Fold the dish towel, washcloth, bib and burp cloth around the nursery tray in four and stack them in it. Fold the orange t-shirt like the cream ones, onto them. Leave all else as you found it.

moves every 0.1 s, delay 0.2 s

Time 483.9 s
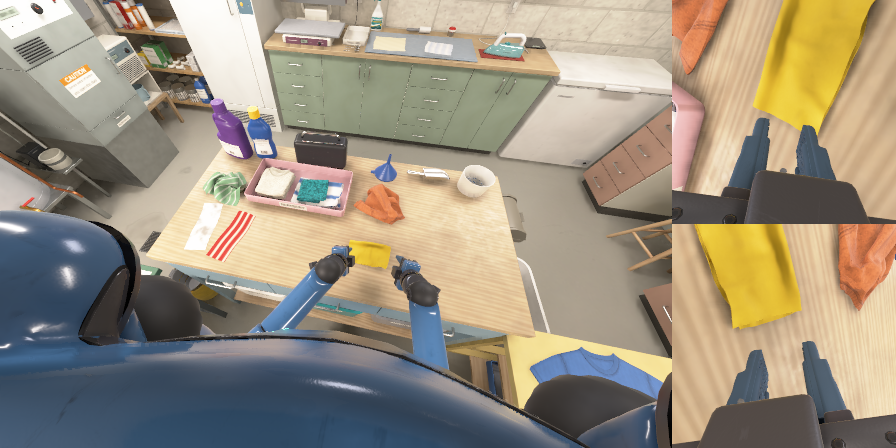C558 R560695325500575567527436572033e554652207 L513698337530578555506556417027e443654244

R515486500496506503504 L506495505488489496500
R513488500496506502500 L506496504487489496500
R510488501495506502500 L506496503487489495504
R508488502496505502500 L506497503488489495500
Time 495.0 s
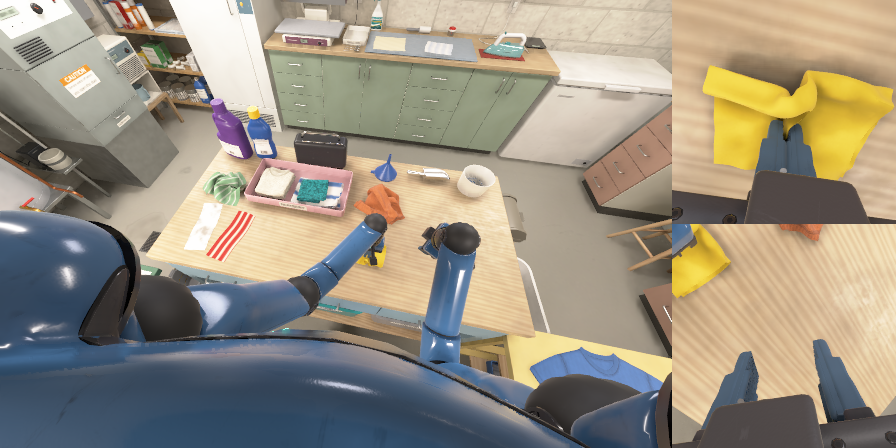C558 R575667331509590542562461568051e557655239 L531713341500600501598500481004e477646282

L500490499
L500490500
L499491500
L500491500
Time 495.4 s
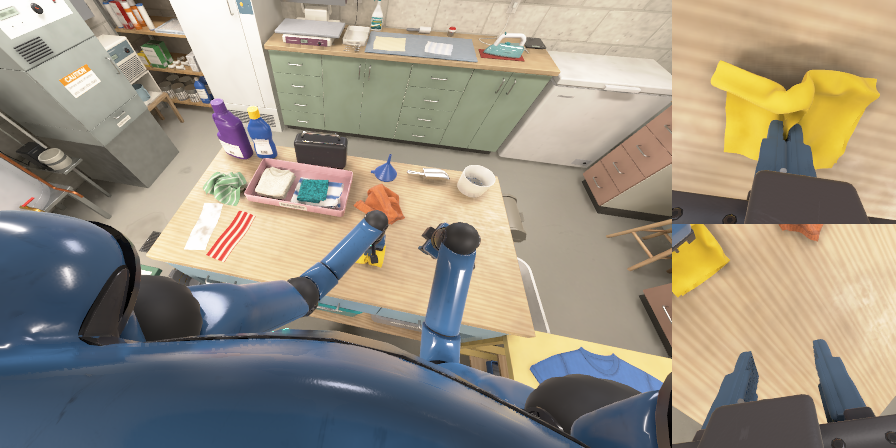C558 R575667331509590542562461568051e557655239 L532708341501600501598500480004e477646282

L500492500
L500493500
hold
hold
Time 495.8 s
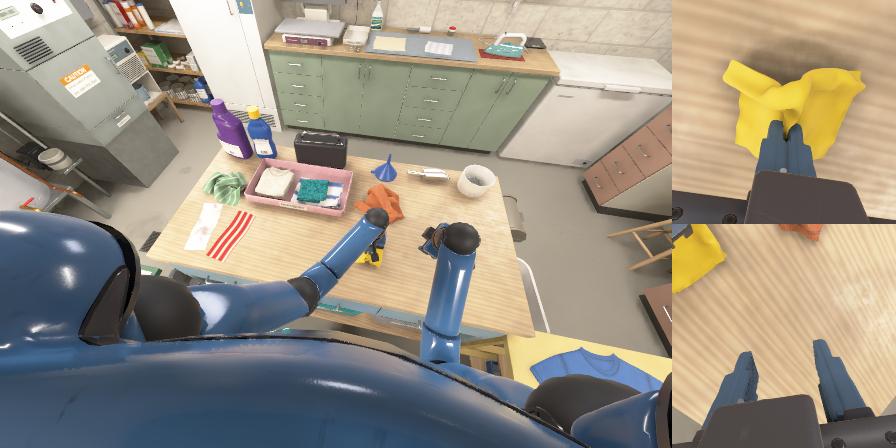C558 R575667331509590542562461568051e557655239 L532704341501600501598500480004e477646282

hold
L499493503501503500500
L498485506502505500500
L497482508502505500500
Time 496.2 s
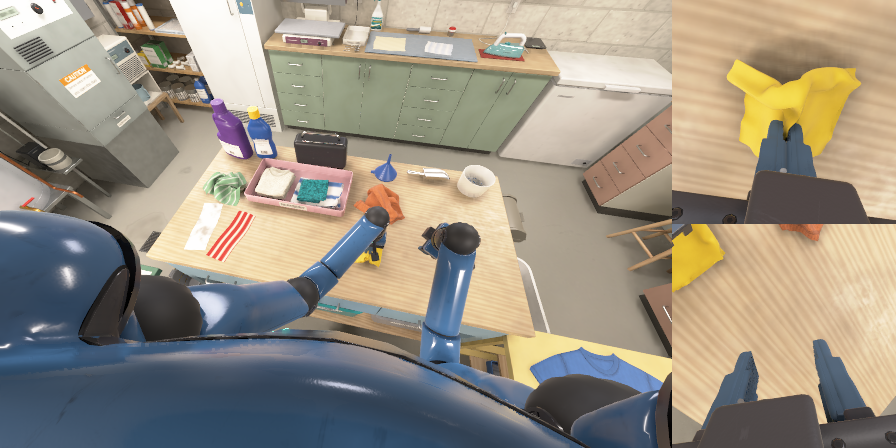C558 R575667331509590542562461568051e557655239 L531704341500600501598500480004e477646282

L496481508502505500500
L495481509503506499500
L495482510503507499500
L494485511504507500500
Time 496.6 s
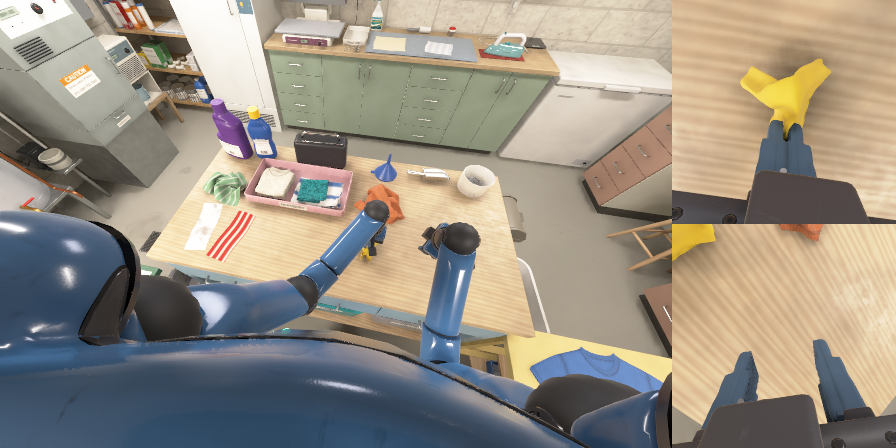C558 R575667331509590542562461568051e557655239 L530694345502600505596500470004e476646283

L494487512504508501500
L493489513504508501500
L491489514505508501500
L490490514506509502500
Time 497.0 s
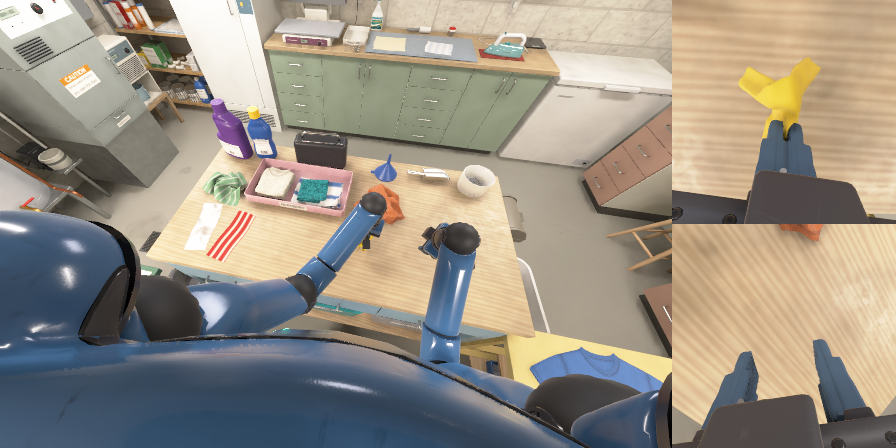C558 R575667331509590542562461568051e557655239 L527689350502599510592502461004e476646284

L489491515506509502500
L488491515506510502500
L488491516506510502500
L487491517507510502500
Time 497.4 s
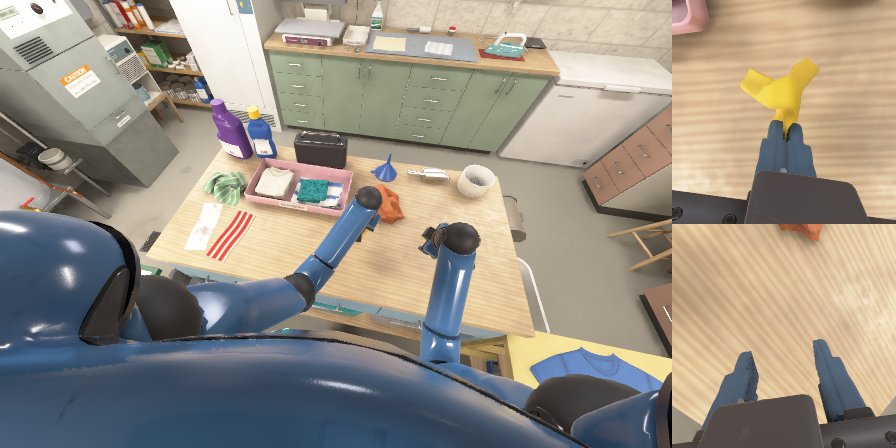C558 R575667331509590542562461568051e557655239 L522684357502598519584509447004e474646284

L486492517507510502500
L485492517506510502500
L485492519507511502500
L484493519507511502500
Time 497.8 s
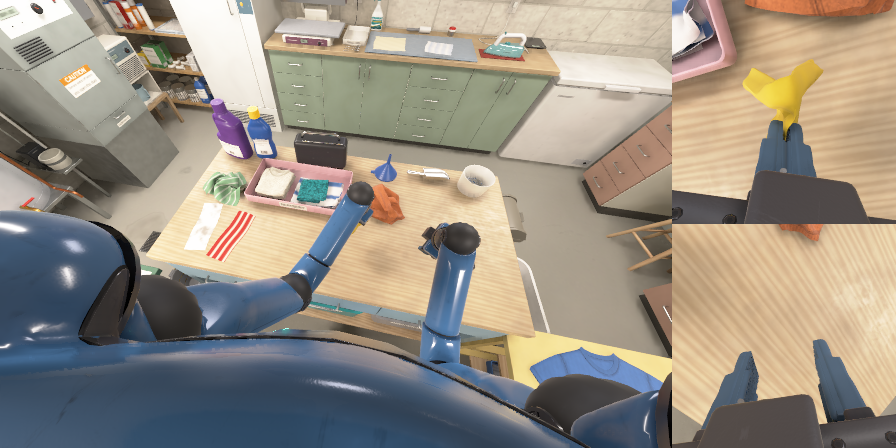C558 R575667331509590542562461568051e557655239 L517681364502596528576516437004e471647284

L484494519507511502500
L484495520507511502500
L484495521507510502500
L484496521507510502500
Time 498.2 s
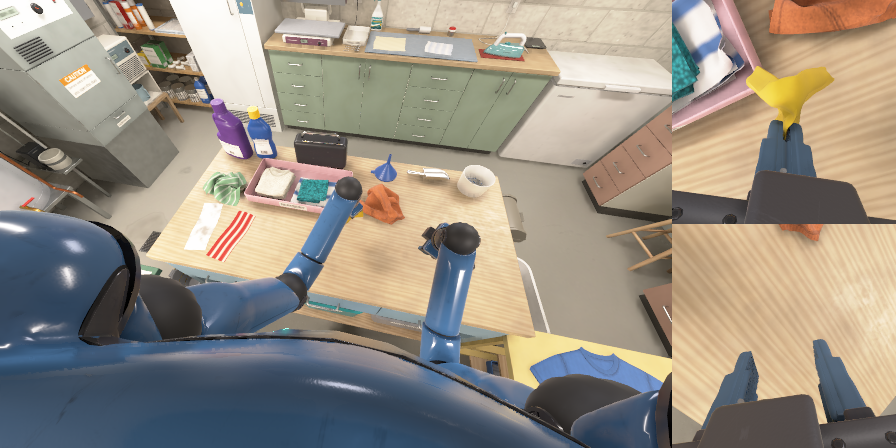C558 R575667331509590542562461568051e557655239 L510678373505593537563525427004e468647285

L484497521507511502500
L484498522507511502500
L484498523507510503500
L484499524508509504500
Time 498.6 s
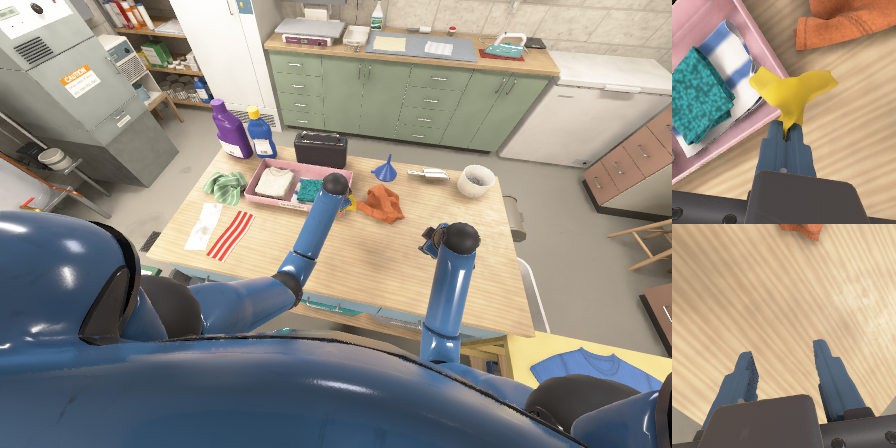C558 R575667331509590542562461568051e557655239 L501676384510588546548536420004e465647286

L484500525508508505500
L484500525508507505500
L485500525508507505500
L485502525508508505500
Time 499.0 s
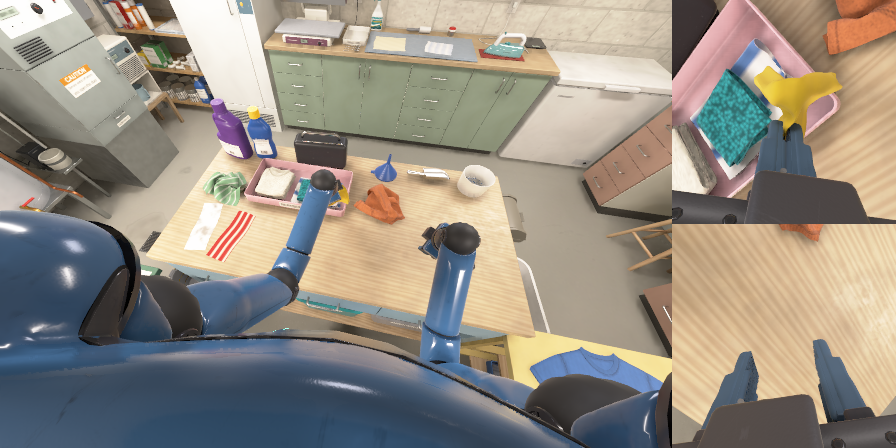C558 R575667331509590542562461568051e557655239 L495676393510584554536547419004e463646289

L485503526508508505500
L484503526508507504500
L485502526508506504500
L486503525507506504500
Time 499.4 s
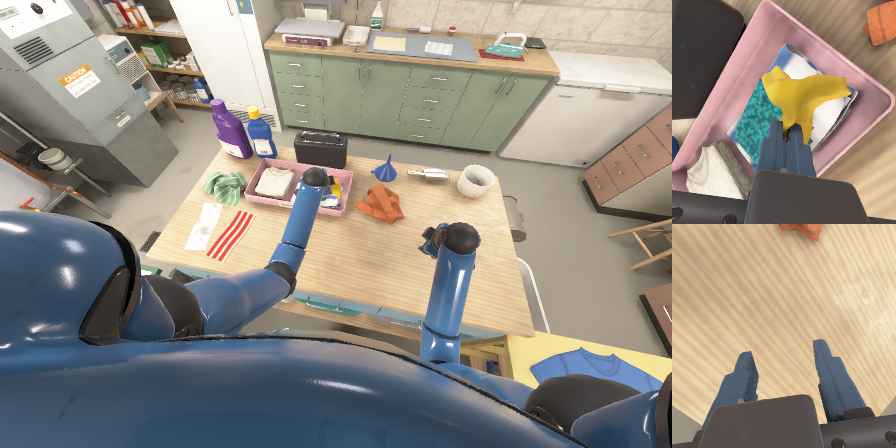C558 R575667331509590542562461568051e557655239 L488678405511578562523559422004e461645293

L486504524507506504500
L487504524507506504500
L488505523506506504500
L488504522506506503500
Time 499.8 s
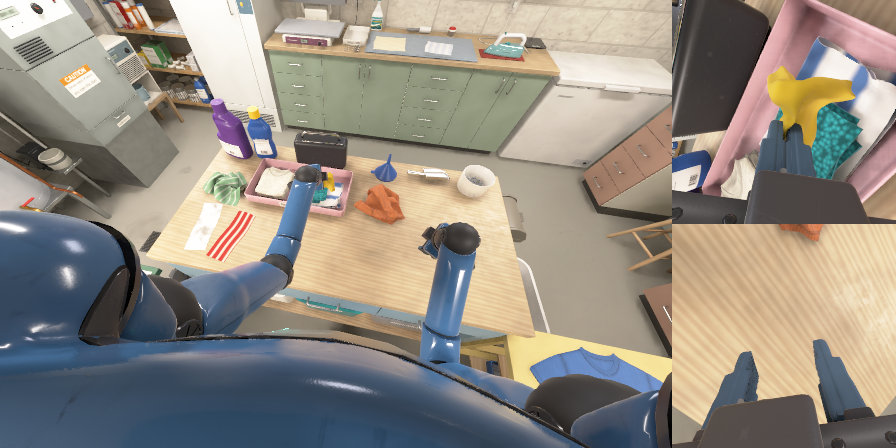C558 R575667331509590542562461568051e557655239 L481680418513571570510569428004e459642298

L489504520506505503500
L489504519505504503500
L490504519505504503500
L491505517505504503500
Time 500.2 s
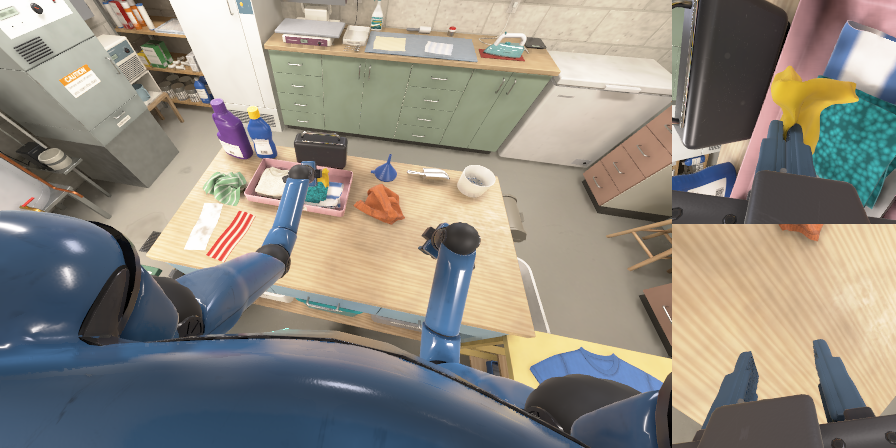C558 R575667331509590542562461568051e557655239 L476682427516565574501575434004e457638305

L492504514504504502500
L496502508
hold
hold
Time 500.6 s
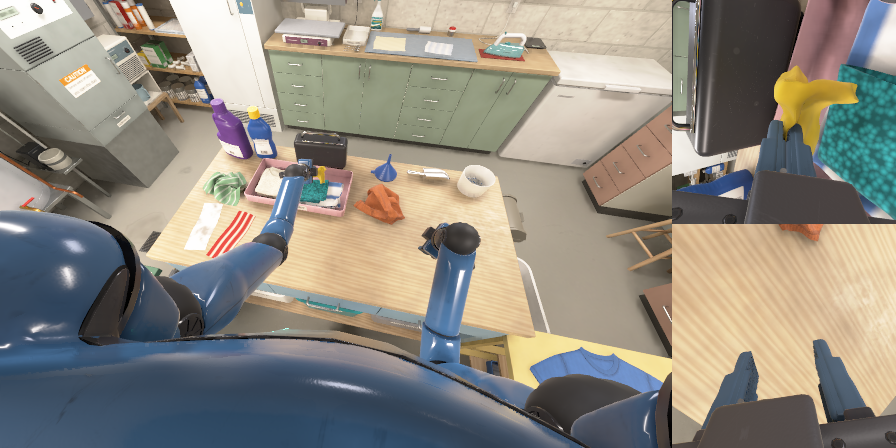C558 R575667331509590542562461568051e557655239 L473684433518562577495578438004e455635310

hold
hold
hold
hold
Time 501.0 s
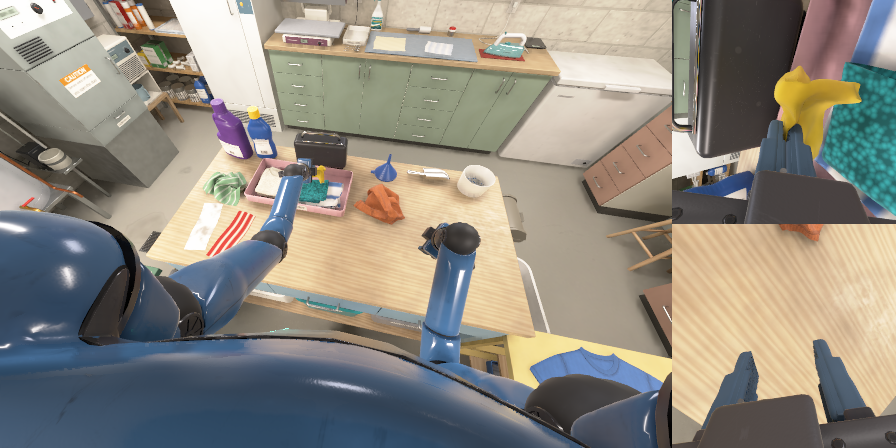C558 R575667331509590542562461568051e557655239 L473684434518562577495578438004e455635310

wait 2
L500501502501500500500
L501504503502500500500
L501505503502500500500
L501506503503500500500
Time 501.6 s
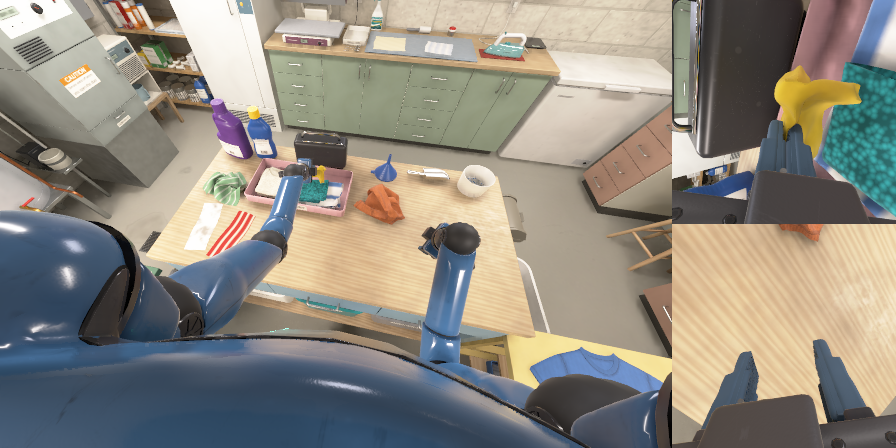C558 R575667331509590542562461568051e557655239 L473685434518561578495579439004e455634311

L500506503503500499500
L500506502503500499500
L500504502504500499500
L501504500503500499500
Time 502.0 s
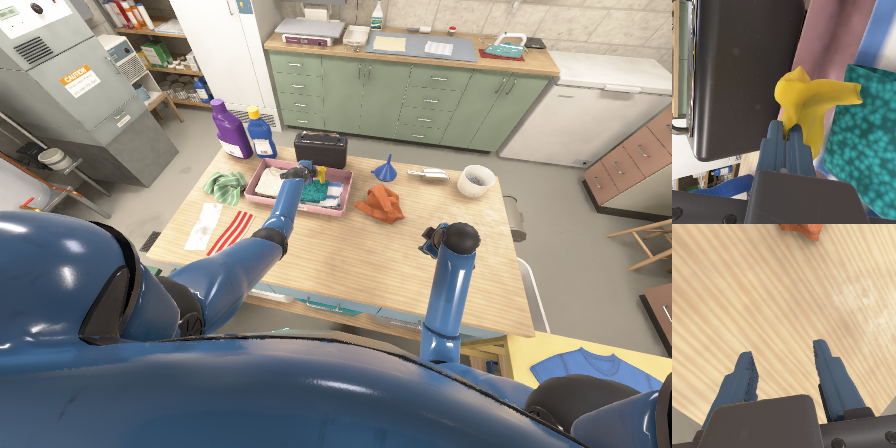C558 R575667331509590542562461568051e557655239 L473687436518558580496581442004e455633312

L500503499502500500500
L499502497502500500500
L498502493
L498501489
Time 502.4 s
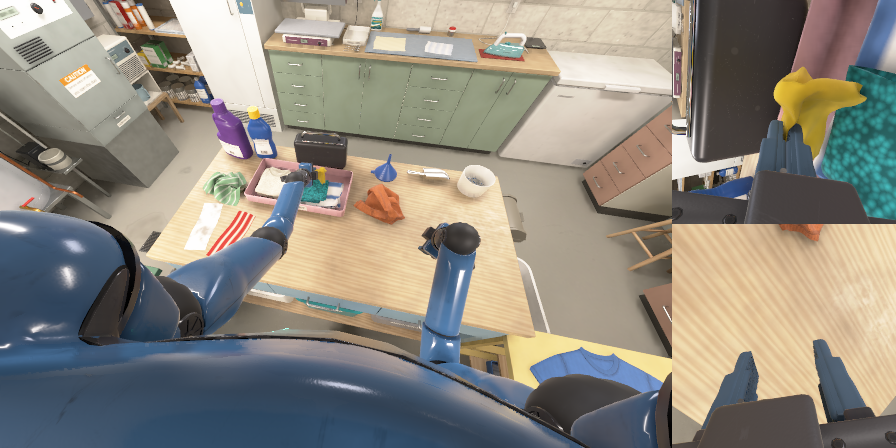C558 R575667331509590542562461568051e557655239 L473689435518554582497584446004e455634311

L497500487
L497501486
L497502487
L498504488499500500500
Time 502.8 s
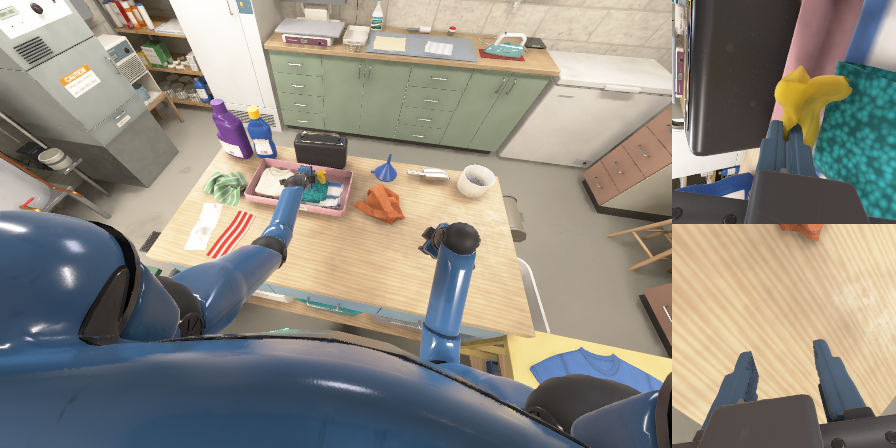C558 R575667331509590542562461568051e557655239 L472689431518554582497584446004e455639304

L498505489
L498505490499500500500
L497505490498500501500
L498506490
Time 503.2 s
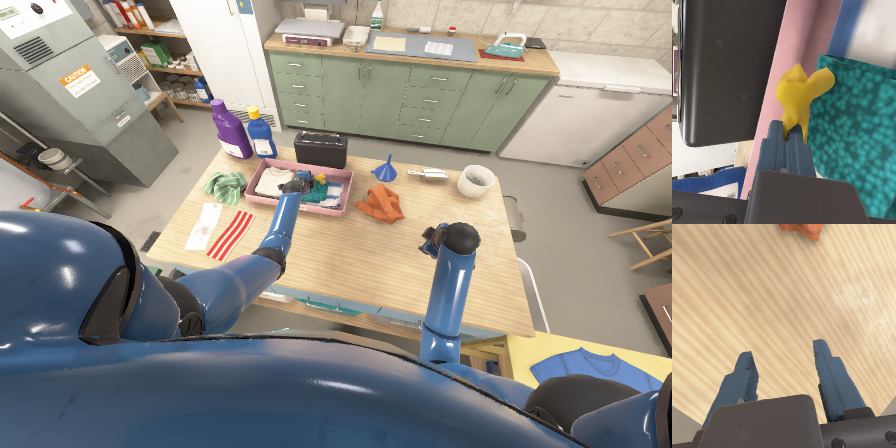C558 R575667331509590542562461568051e557655239 L471691425518555582497583445004e454642299

L498506491498500500500
L498507491
L498507491498500500500
L499507492498500501500
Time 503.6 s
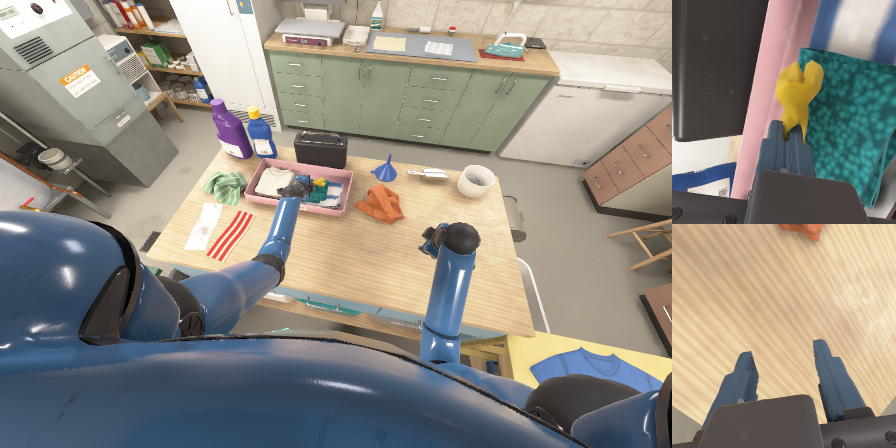C558 R575667331509590542562461568051e557655239 L470694421518557580496582442004e453644296

L499507493498500501500
L499508493497501501500
L498507494497501501500
L498506495497500500500
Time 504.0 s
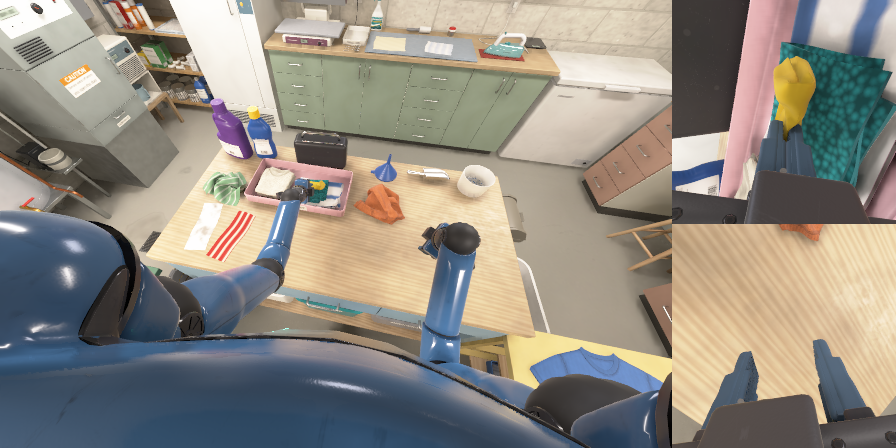C558 R575667331509590542562461568051e557655239 L470697418517560578495580440004e453645294

L499506496497500500500
L500505496497500501500
L500504497497500501500
L499504497
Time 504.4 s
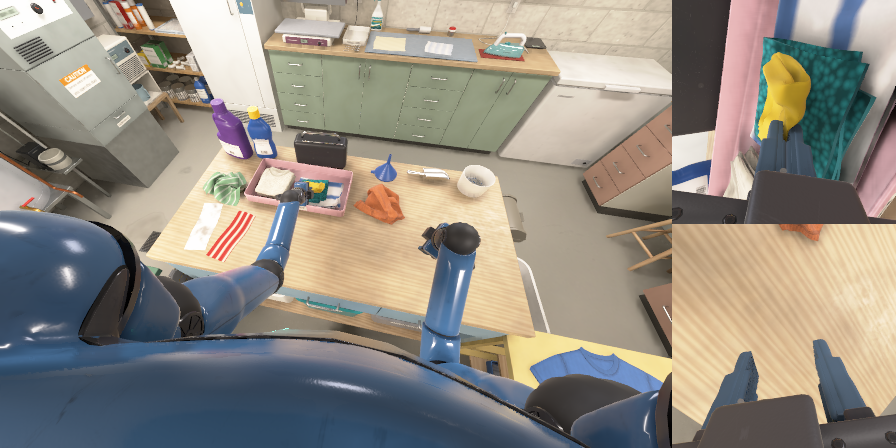C558 R575667331509590542562461568051e557655239 L469700416517564575494577436004e453645294

L499502498499500500500
hold
hold
hold
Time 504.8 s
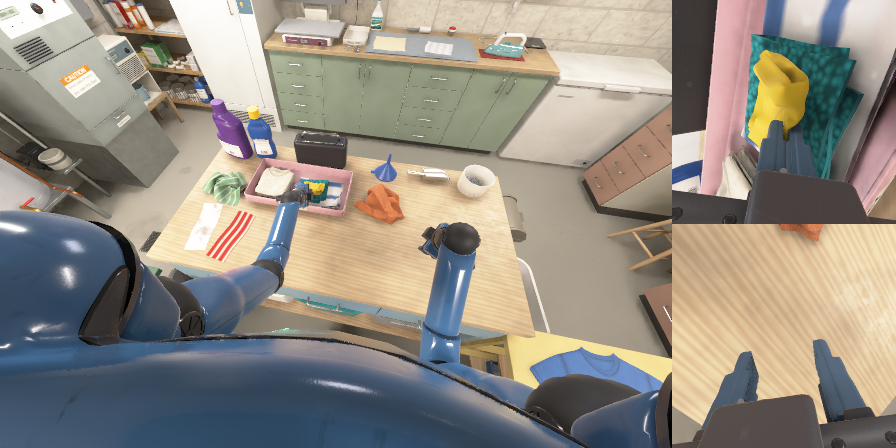C558 R575667331509590542562461568051e557655239 L469702415517566573494575434004e453645294

L500498501500500500510
L501497503500500500522
L501495504
L500494504
L499492500
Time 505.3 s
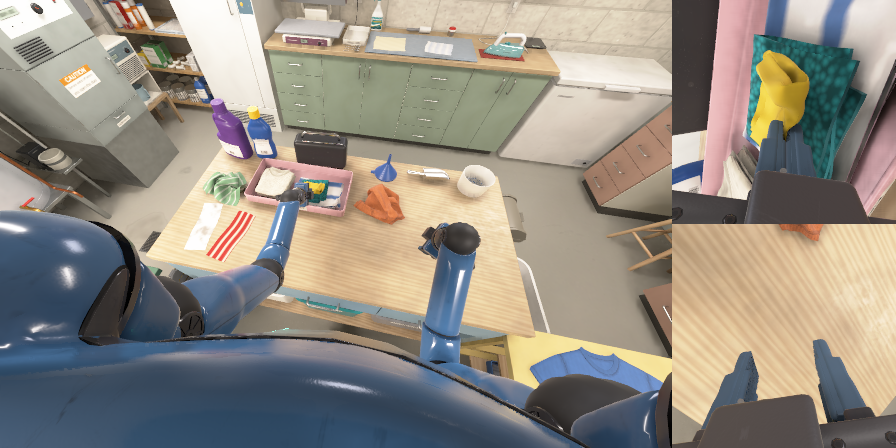C558 R575667331509590542562461568051e557655239 L469701416517566573494575434004e453645295

L499491495
L498490491
L498488490
L498487490
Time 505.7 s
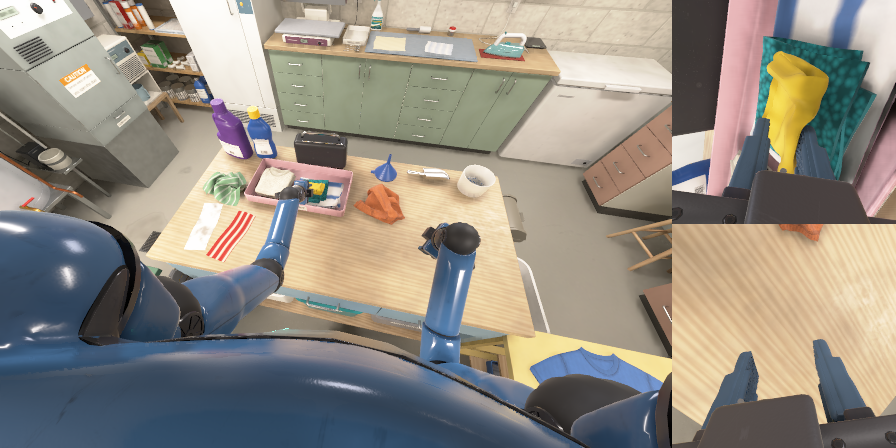C558 R575667331509590542562461568051e557655239 L469697415517566573494575434026e453646292

L497487491
L497489492
L498492493
L499495497
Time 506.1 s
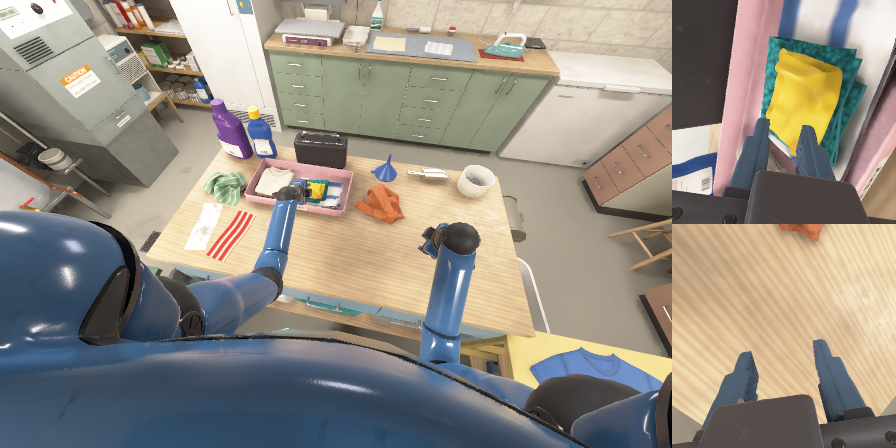C558 R575667331509590542562461568051e557655239 L467691410517566573494575434026e452648287

L500498499
hold
hold
L504500501500500500497
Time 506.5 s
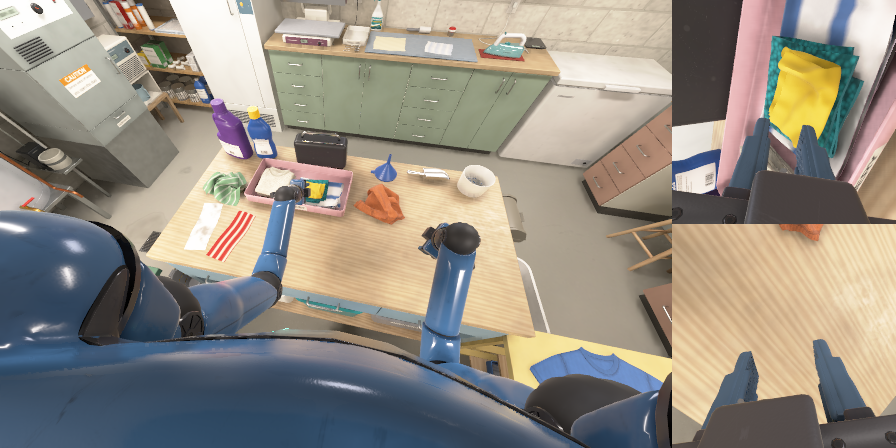C558 R575667331509590542562461568051e557655239 L467690409517566573494575434026e452649286

L509500502499500500500
L512499502
L513499502499499500490
L514499503498499500500
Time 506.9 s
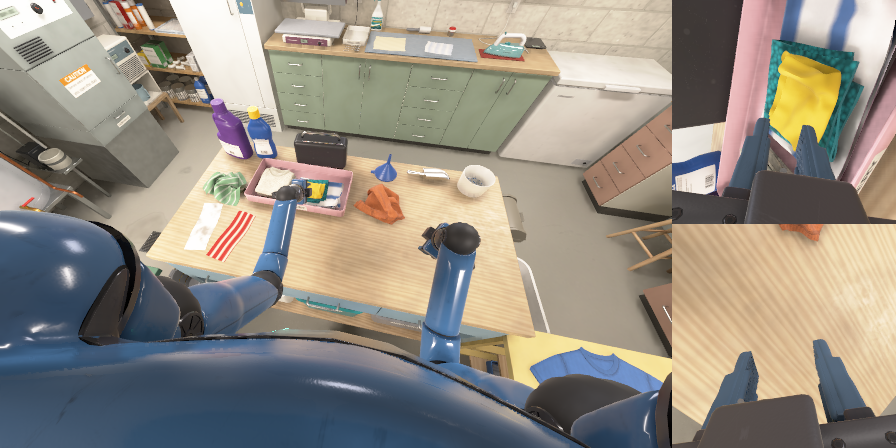C558 R575667331510590542562461568051e557655239 L470690410517566573494575434023e453648288

L515499503498500500496
L515500503498500500500
L516500504498500500496
L516499504498500500500
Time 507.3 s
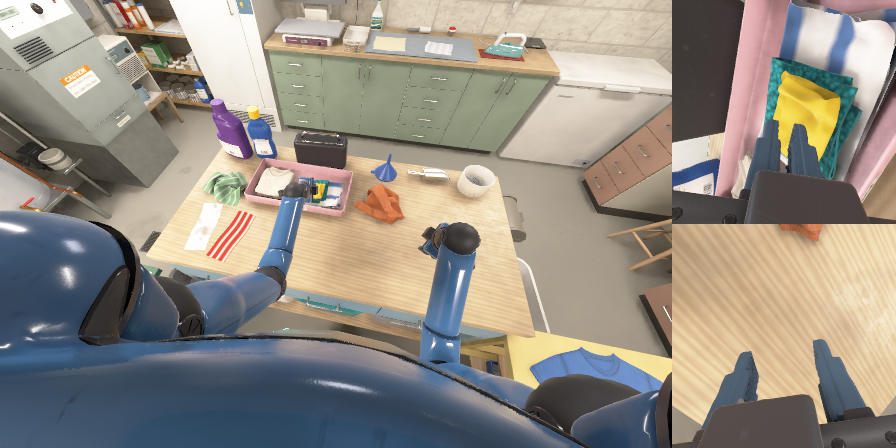C558 R575667331509590542562461568051e557655239 L476690411516568571494573432011e456647291

L516500504498499500500
L517501505497499500500
L518502505497500500500
L518506505496500501500
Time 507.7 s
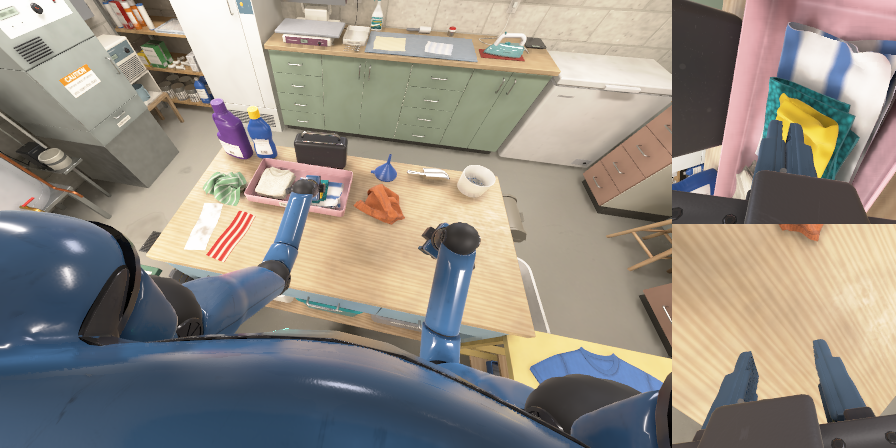C558 R575667331510590542562461568051e557655239 L484690413516571569495570429005e459644295

L518509506496499501495
L517511506497499500500
L514513504497500500500
L510513502497500500500
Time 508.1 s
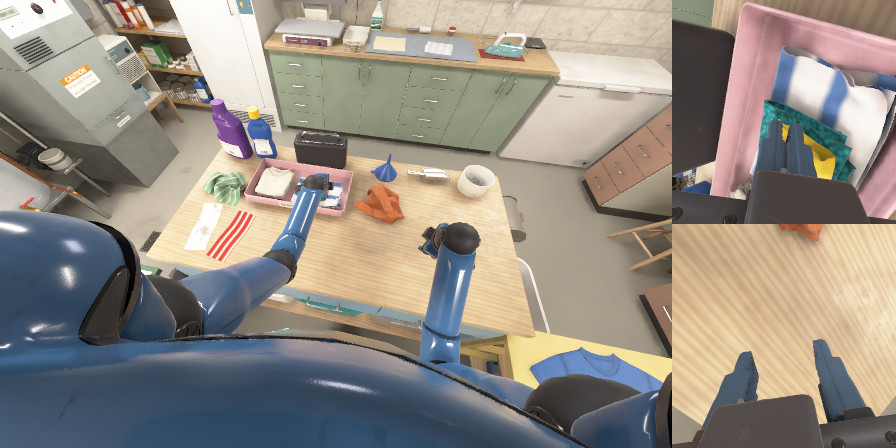C558 R575667331510590542562461568051e557655239 L492694416515575565495566425005e463640302

L506512501497500500500
L502512501
L500513500
L500513499
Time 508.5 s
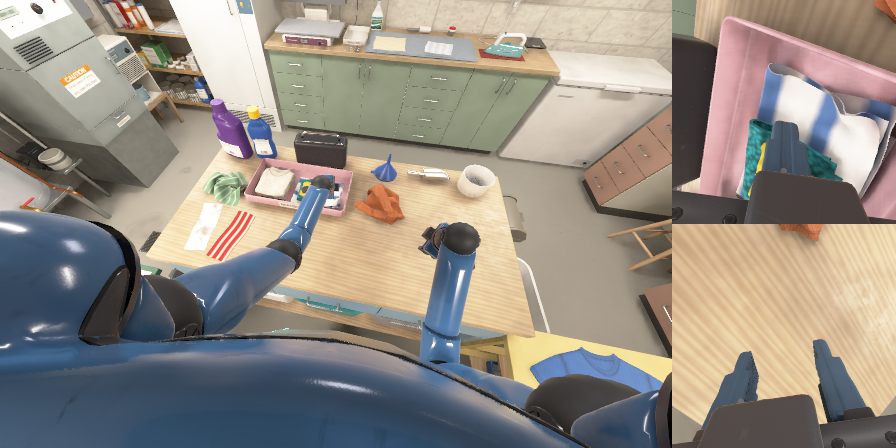C558 R575667331509590542562461568051e557655239 L495699417514577562495563423000e465636306

L500513500
L500512500
L500510499
L500505499
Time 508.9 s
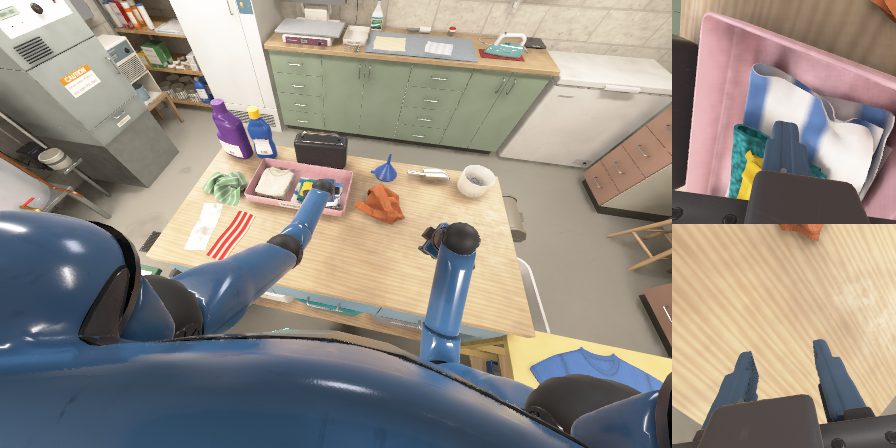C558 R575667331510590542562461568051e557655239 L496705417515577562495563423000e466634308

hold
hold
L498500500
L497500501
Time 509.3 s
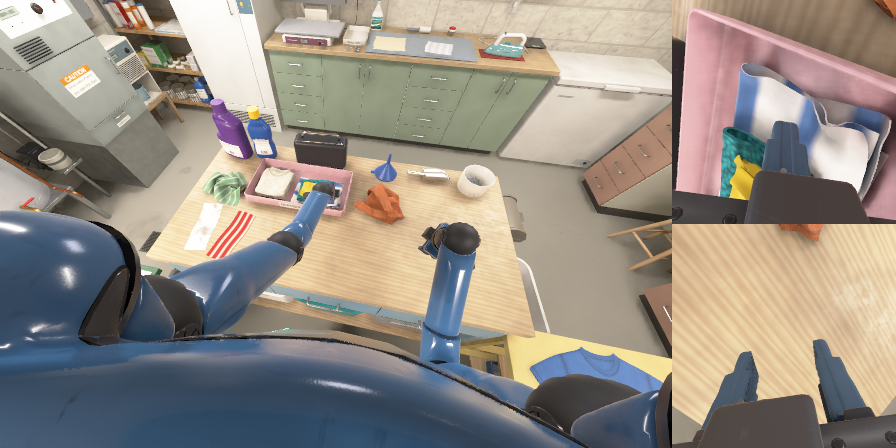C558 R575667331509590542562461568051e557655239 L496707417514577562495563423000e466634309

L496499501
L495499500
L495500500
L495500501
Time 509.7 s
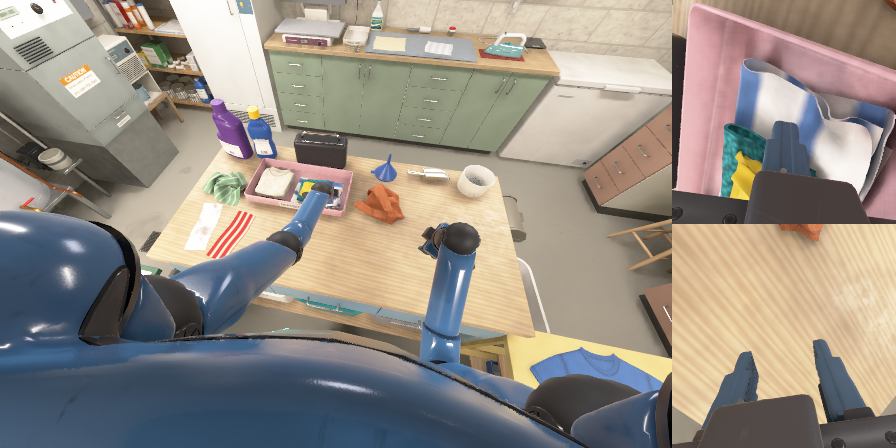C558 R575667331509590542562461568051e557655239 L494707417515577562495563423000e465634309

L495500501
L494500500
L494499500
L494499501
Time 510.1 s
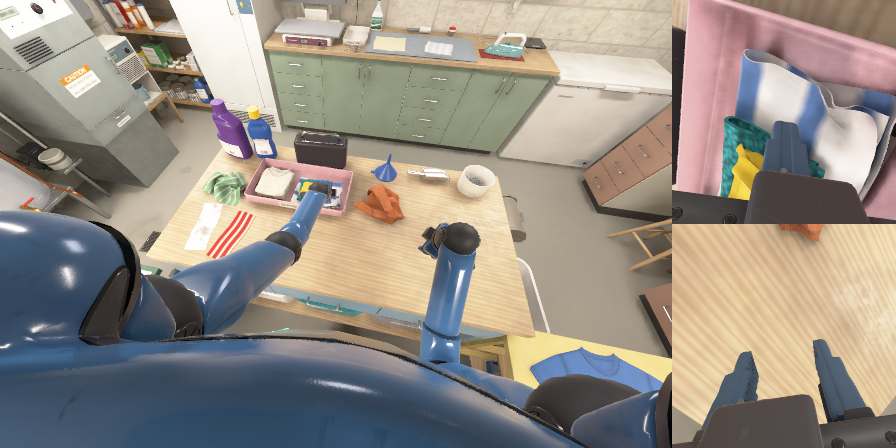C558 R575667331509590542562461568051e557655239 L491708418515577562495563423000e464634309

L494500501
L494500501
L495500500
L496499500
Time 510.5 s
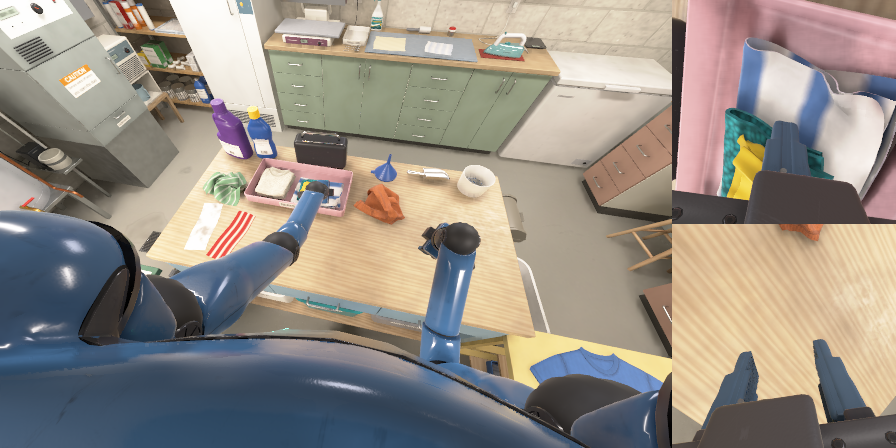C558 R575667331509590542562461568051e557655239 L489708418515577562495563423000e463635309

L496499500
L496500501
hold
hold
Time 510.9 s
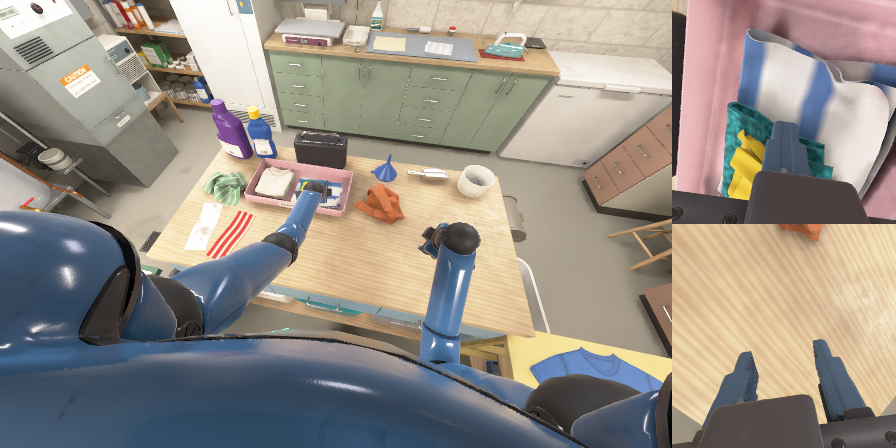C558 R575667331509590542562461568051e557655239 L487708418515577562495563422000e462635309

hold
L506499498
L511498497
L512497497
L510495497
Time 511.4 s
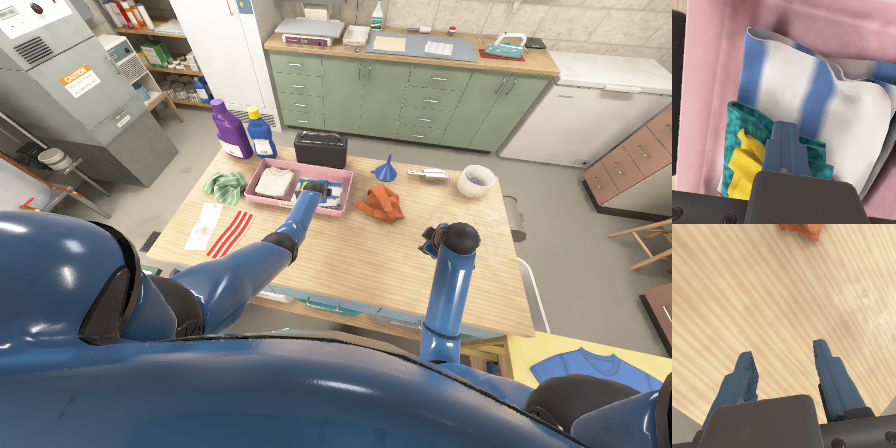C558 R575667331510590542562461568051e557655239 L489707418515577562495563423000e463635308

L506492497
L503489497
L501484496
L500479495
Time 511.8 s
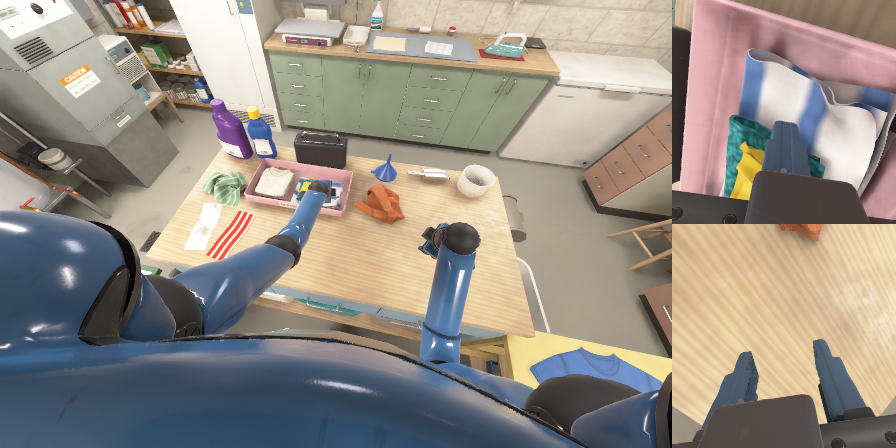C558 R575667331509590542562461568051e557655239 L492705417514577562495563423000e464637306

L500478493
L500478493500500500510
L499481493499499499506
L498484493499498498509
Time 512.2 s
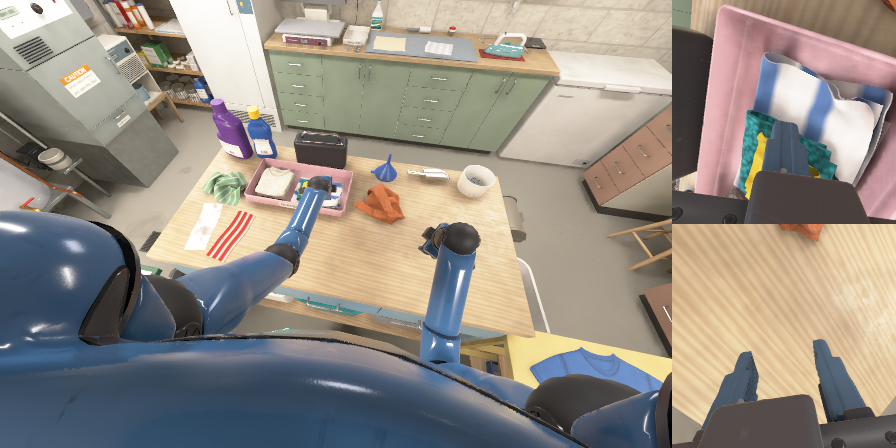C558 R575667331509590542562461568051e557655239 L492696414514577562495563423000e463640301

L496486493499497497500
L494486493499497496500
L491486492499497496500
L489486492499497496508
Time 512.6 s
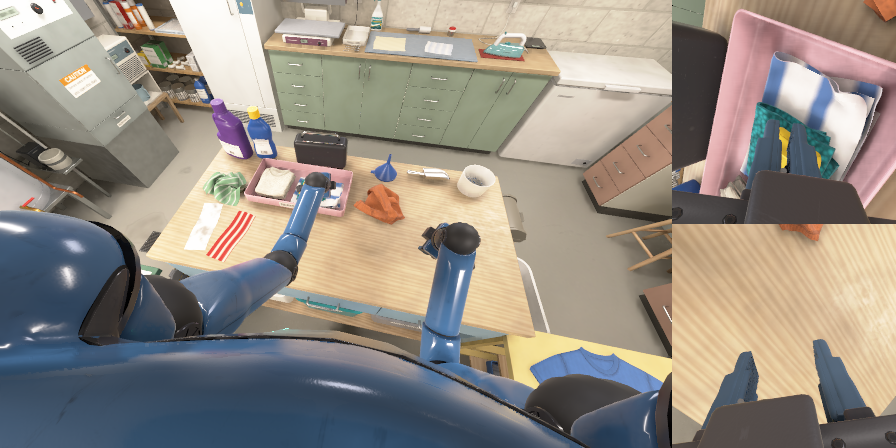C558 R575667331509590542562461568051e557655239 L491688411515577561500562422008e461643297

L488486492499497496500
L487487492499497496504
L485488493499497496500
L482489492499497496505
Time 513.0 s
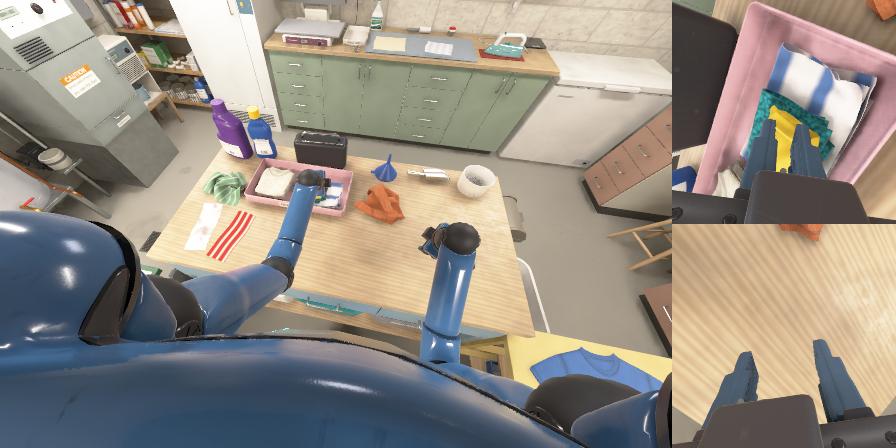C558 R575667331509590542562461568051e557655239 L486682407517577561507561421020e459645293

L481489492499497496500
L480491492499497496503
L480492492499497496500
L479492492500497497504
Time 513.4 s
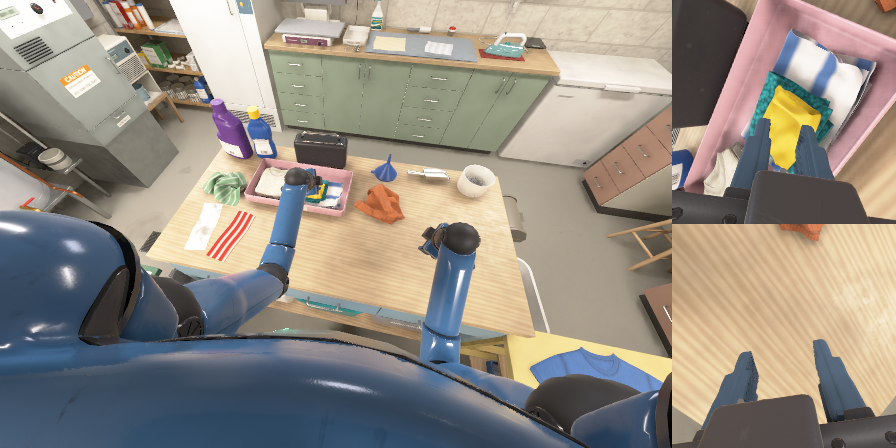C558 R575667331509590542562461568051e557655239 L478677404519577561515559420028e455647290

L478494492500498497500
L478495493499498497503
L478496493499498497500
L479496493499498497503
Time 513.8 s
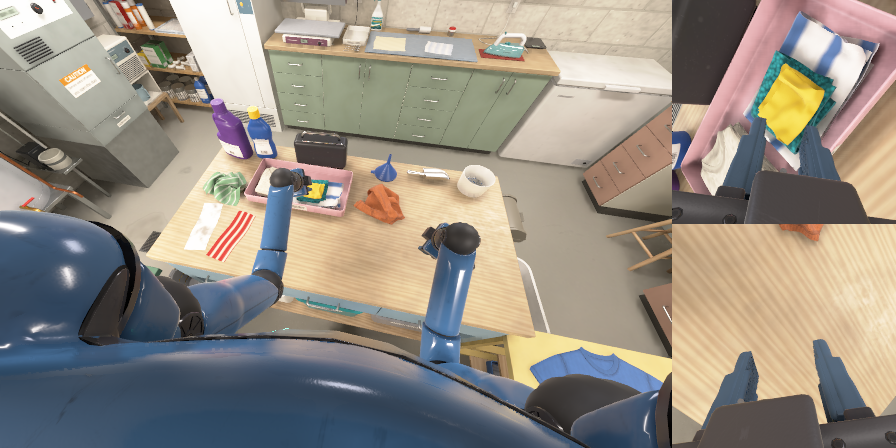C558 R575667331509590542562461568051e557655239 L469674400521576561521557421035e451649287

L480497493499498497500
L481498494499498497500
L482499495499498498500
L485499495500498499500
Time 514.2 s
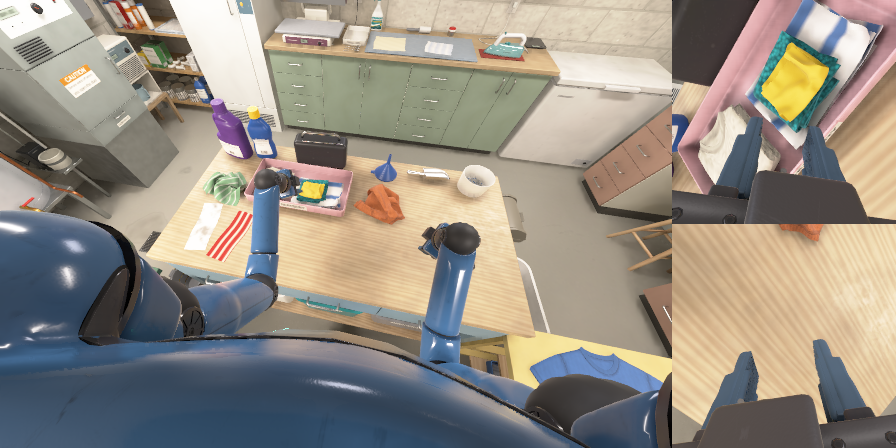C558 R575667331509590542562461568051e557655239 L459673397523576561526555421038e449649284

L491500497500499499500
L497500499500500500503
L500499500500500500500
hold
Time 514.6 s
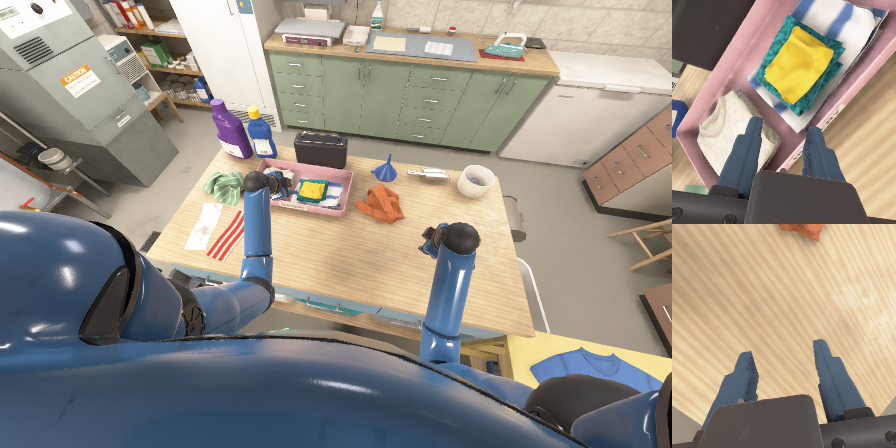C558 R575667331509590542562461568051e557655239 L454673395523576561529554421038e447650283

hold
hold
L500500500
hold
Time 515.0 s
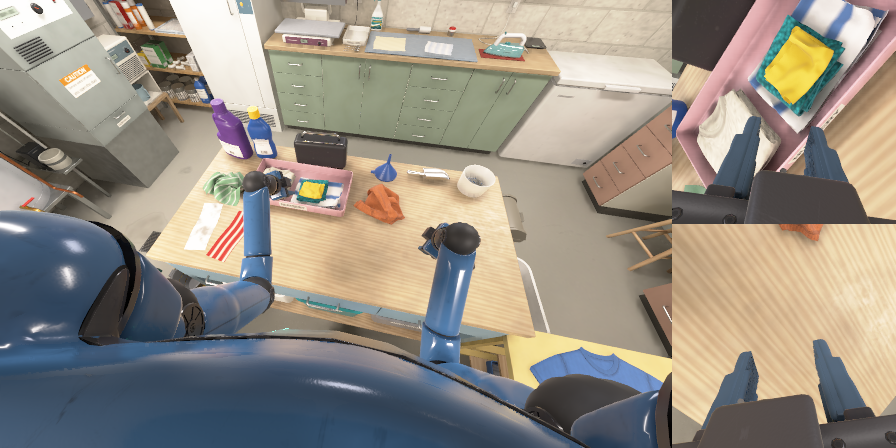C558 R575667331509590542562461568051e557655239 L454673395523576561529554421041e447650283

hold
L495500500499497498500
L490500500498494497500
L487500501498493496500
L486500501497492495497
L485501500497491494500
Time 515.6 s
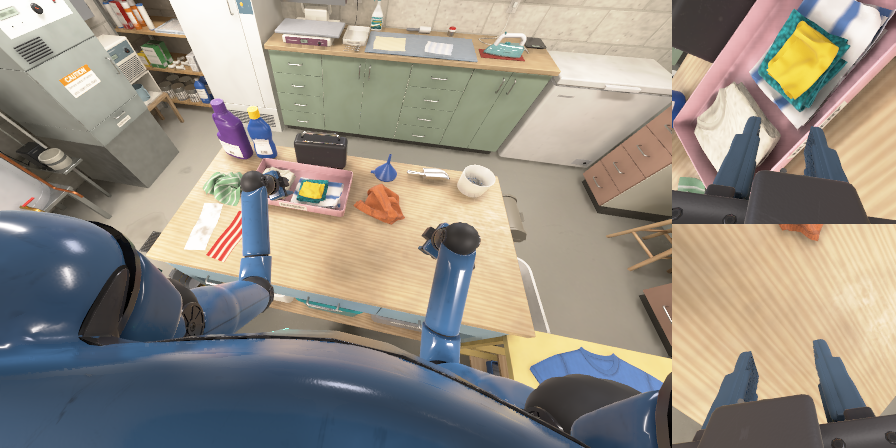C558 R575667331509590542562461568051e557655239 L450673396522576561537551422041e446650284

L483502500497491494500
L483502500496490494500
L482502501496489493500
L481502501496489493500
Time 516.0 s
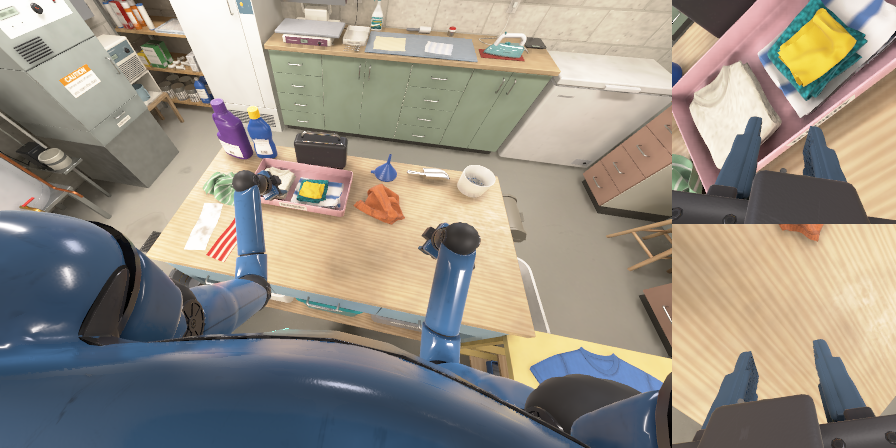C558 R575667331509590542562461568051e557655239 L442674396520578559555541427038e444649285

L480503502496489493500
L479504502496488492500
L479504501496487492500
L479504502496487492500
